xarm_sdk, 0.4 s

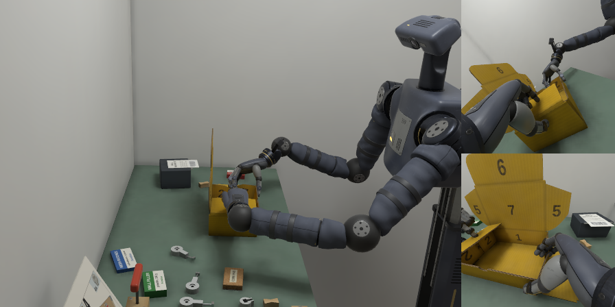R 565 -170 909, 18 66 -73, 98 -10 15, 62, tips 15 -4 124, 21 71 125, 6 75 124, -13 84 121, -28 71 109. L 593 43 936, 6 -64 -76, -2 76 -65, 28, tips 15 -16 124, 15 -74 125, 6 -44 74, -10 -40 66, -22 -40 59. Base. Camera 678 1526 1678, -3 -94 -35, -100 2 4
right.set_servo_cartesian([564.9, -169.5, 909.5, 168.5, -41.5, 91.9])
right.set_gripper_position(550)
right.move_thumb(14.9, -3.9, 124.0)
right.move_index(21.1, 71.5, 125.2)
right.move_middle(5.9, 74.9, 124.5)
right.move_ring(-12.7, 84.0, 121.4)
right.move_little(-27.5, 70.6, 109.3)
left.set_servo_cartesian([592.7, 42.9, 935.8, -139.7, 1.8, -177.1])
left.set_gripper_position(245)
left.move_thumb(15.0, -16.3, 124.2)
left.move_index(14.6, -74.2, 125.4)
left.move_middle(6.4, -43.7, 74.4)
left.move_ring(-9.8, -40.0, 66.2)
left.move_little(-21.6, -39.6, 59.5)
base.move(0.0, 0.0, 0.0)

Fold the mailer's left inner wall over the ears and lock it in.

right.set_servo_cartesian([566.1, -169.4, 901.0, 170.6, -41.7, 90.6])
right.set_gripper_position(552)
right.move_thumb(14.9, 7.4, 124.1)
right.move_index(21.1, 86.5, 125.2)
right.move_middle(4.7, 85.4, 125.5)
right.move_ring(-12.7, 88.0, 121.4)
right.move_little(-27.5, 79.6, 110.3)
left.set_servo_cartesian([595.6, 36.4, 920.2, -153.2, 1.7, -178.0])
left.set_gripper_position(167)
left.move_thumb(15.3, -21.3, 123.5)
left.move_index(15.6, -66.3, 123.7)
left.move_middle(6.4, -43.7, 72.4)
left.move_ring(-9.8, -40.0, 64.2)
left.move_little(-20.6, -39.6, 58.5)
